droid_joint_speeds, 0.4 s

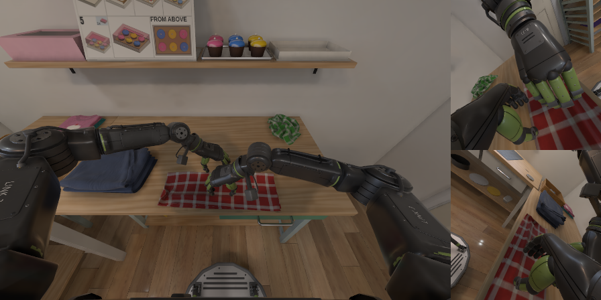R joints 65 32 -79 113 73 -59 -8, 376 13 924, 1 0 -100, 10 99 0, 54, tips 15 12 124, 21 81 125, 4 81 125, -12 82 122, -28 84 109. L joints 87 34 -104 91 115 -41 -43, 478 40 928, -1 -5 -100, -9 99 -5, 54, tips 15 -12 124, 21 -81 125, 4 -82 125, -12 -82 121, -28 -84 109. Torso joints 458. Base. Head 0 46. Camera 105 0 1428, 70 0 -72, 0 -100 0

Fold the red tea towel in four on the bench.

[0.01, -0.09, -0.02, -0.07, 0.07, -0.01, -0.13, 0.44, 0.000, 0.000, 0.000, 0.000, 0.000, 0.000, 0.000, 0.000, 0.000, 0.000, 0.000, 0.000, 0.000, 0.000, 0.000, 0.02, -0.16, -0.04, -0.15, 0.09, -0.11, -0.21, 0.44, 0.000, 0.000, 0.000, 0.000, 0.000, 0.000, 0.000, 0.000, 0.000, 0.000, 0.000, 0.000, 0.000, 0.000, 0.000, -0.002, 0.000, 0.000, 0.000, 0.00, 0.00]
